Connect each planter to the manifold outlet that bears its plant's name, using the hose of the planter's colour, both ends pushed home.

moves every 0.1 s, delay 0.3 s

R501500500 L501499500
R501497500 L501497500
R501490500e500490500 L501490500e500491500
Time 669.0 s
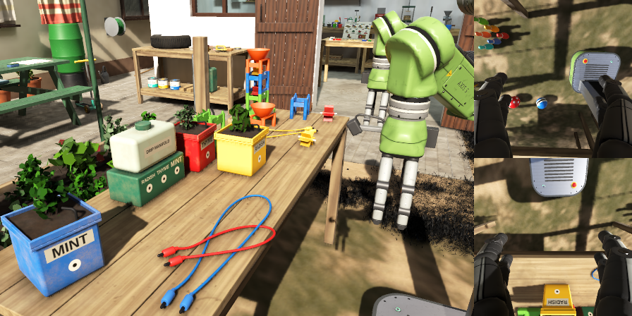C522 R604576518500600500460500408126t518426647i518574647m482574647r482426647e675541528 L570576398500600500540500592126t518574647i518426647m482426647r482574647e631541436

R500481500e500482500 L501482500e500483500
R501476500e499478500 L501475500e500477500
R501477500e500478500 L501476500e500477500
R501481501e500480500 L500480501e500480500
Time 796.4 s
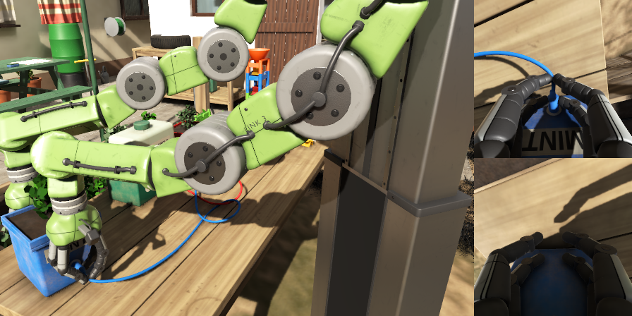C522 R388622435508599493565500576026t518479647i518521646m482522647r482479646e455533444 L425620402498600502428500430000t519507646i518491647m482488645r482514645e497543373

R497499502r500501500 Lt499516501i500484500m500489502r500508501
R498499502 L502500498t499507501i500490501m500492501
R499498502 Lt500501500i500498500m500498500r500502500
L502499499t500498500i500501501r500499500
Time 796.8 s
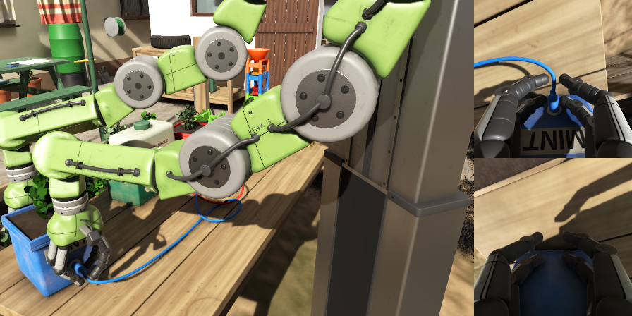C522 R387622436508599493566500575026t518479647i518521646m482521646r482477646e454532444 L425619402497600503428500431019t519519646i518483646m482482646r482519646e498544372

Lr500499500
R502499499 Lm500501500
hold
hold
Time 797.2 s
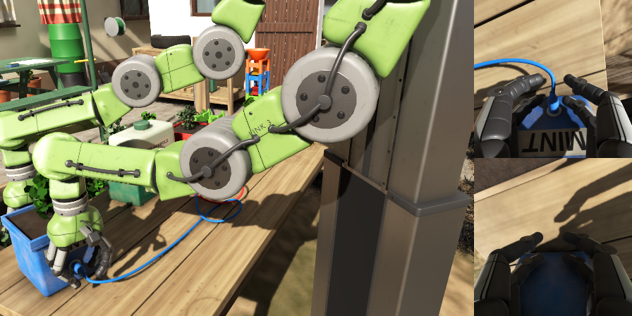C522 R386622437508599493566500575026t518479647i518521646m482521646r482478646e453532444 L425620402497600503428500431028t518522646i518478647m482477647r482522646e499545372

hold
hold
hold
R502494500500499500500 L502493497500501500500
R501488502500497500500 L503485494500503500500
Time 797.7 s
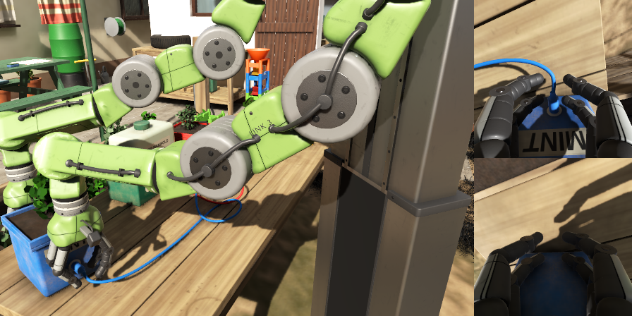C522 R386622437508599493566500575026t518479647i518521646m482521646r482478646e453532444 L425619402497600503428500431027t518522646i518478647m482478647r482522647e499545372

R500479505500493501500 L504477488500506500500
R500473509500489501500 L506472481500510500500
R499471512501485501500 L508464471499516500500
R498470515501482501500 L510458463499520500500
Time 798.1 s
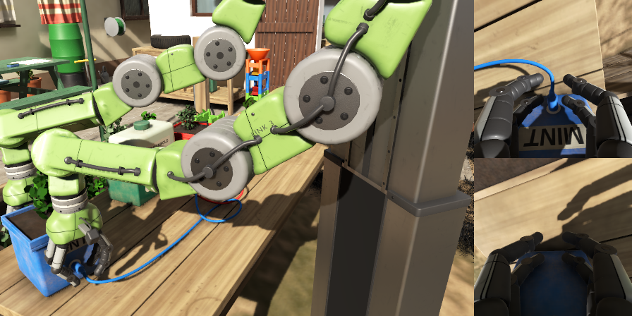C522 R386620437508599493565500576026t518479647i518521646m482521646r482478646e454532444 L426617401497600503427500432027t518522646i518478647m482478647r482522647e500545371

R497468517501478501500 L512454457499524499500
R497466520501476501500e499495507 L513452453499526499500
R497463523501473501500e499494507 L513452451499527499500e504488490
R497462524501471502500 L513453451498527499500
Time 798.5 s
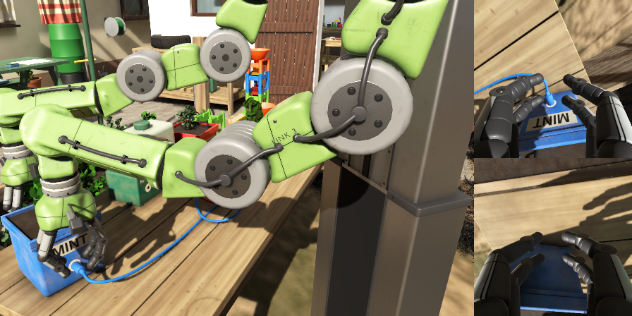C522 R385609442507600496548500588026t518479647i518521646m482521646r482478646e456529446 L428603390497600503415499448027t518522646i518478647m482478647r482522647e505545366

R498467521500474501500 L512458455498525499500
R498471517500478501500 L511462460499522499500
R500481512500485501500 L508473470499516499500
R500488508500491501500 L506484481499510499500
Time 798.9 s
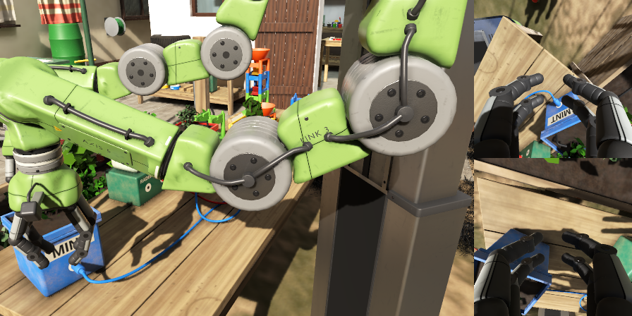C522 R383594451506600499512500599026t518479647i518521646m482521646r482479646e456527449 L434584371498600503401499483027t518522646i518478647m482478647r482522647e509541359

R501495503500495500500 L503493491499505499500
hold
R501499499 L501499499
hold
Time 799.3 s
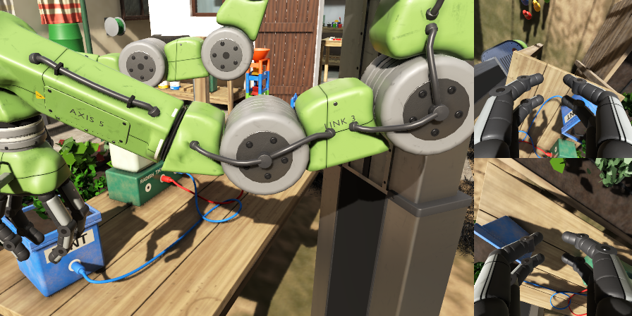C522 R382586457505600500488500599026t518479647i518521646m482521646r482479646e456524451 L437572359499600503400499507027t518522646i518478647m482478647r482522647e511533355

hold
B499497495
B497491487
B495483477
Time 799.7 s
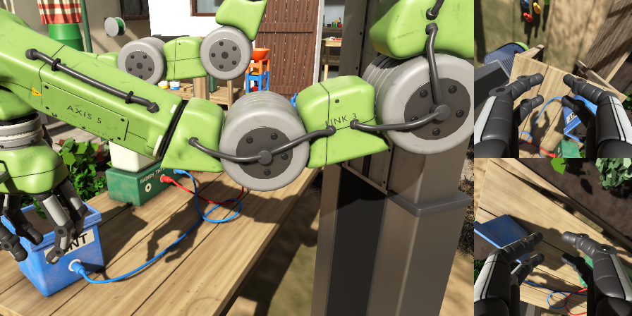C522 R381586457505600500486500599026t518479647i518521646m482521646r482479646e456524451 L437571358500600502400500508027t518522646i518478647m482478647r482522647e511532355

B493477467
B491470458
B489464449
B486459442
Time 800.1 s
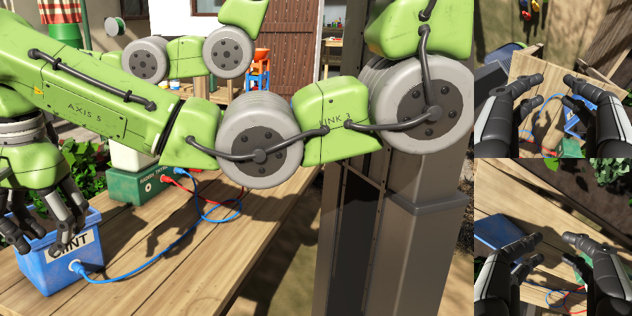C522 R383585465505600501490500599026t518479647i518521646m482521646r482479646e457524457 L436571364500600503401500512027t518522646i518478647m482478647r482522647e509532359

B484455434
B483451429
B482447423
B480445420
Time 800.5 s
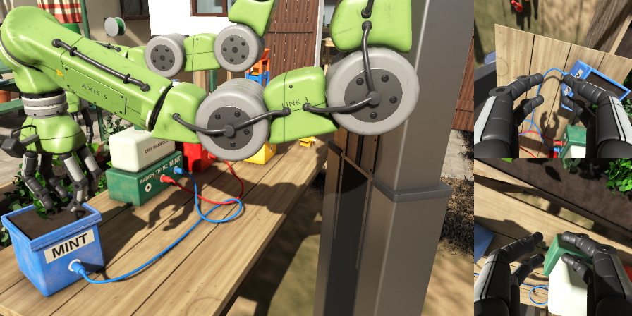C522 R393586503505600500504500600026t518479647i518521646m482521646r482479646e465524484 L430571396500600502403500525027t518522646i518478647m482478647r482522647e503532380

B479443416
B478442414
B478441414
B479442415
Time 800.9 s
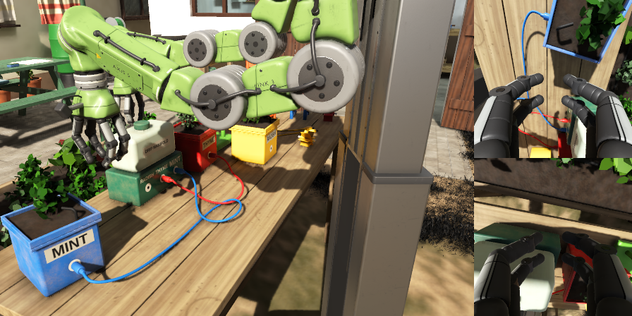C522 R418585556505600499525500597026t518479647i518521646m482521646r482479646e484524523 L431571444501600502411500546027t518522646i518478647m482478647r482522647e499532413

R502498498 B480443417
B480445420
B481448424
B483452429
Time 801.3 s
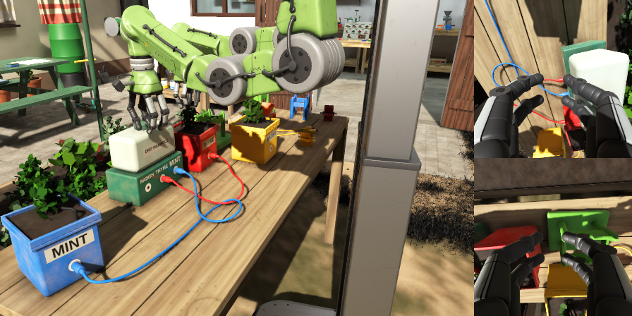C522 R460586610504600497548501588026t518479647i518521646m482521646r482479646e516524560 L445571497501600502425500566027t518522646i518478647m482478647r482522647e503532450

B485455435
B487460442
B489465450
B491471458
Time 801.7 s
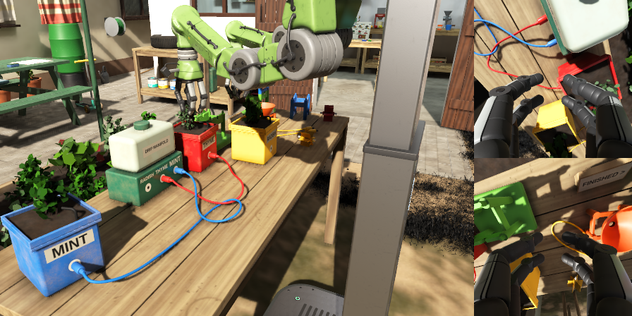C522 R508586647503600496566501575026t518479647i518521646m482521646r482479646e551524586 L469571540501600501441500581027t518522646i518478647m482478647r482522647e514532482

B493477468
B495485477
B497492487
hold
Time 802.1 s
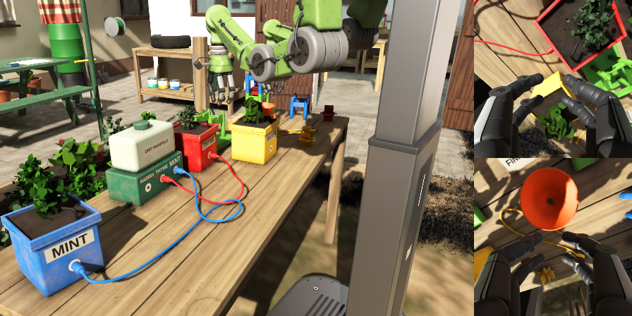C522 R544586666503600496577501564026t518479647i518521646m482521646r482479646e578524600 L490571566501600501454500589027t518522646i518478647m482478647r482522647e526532502

hold
hold
hold
hold
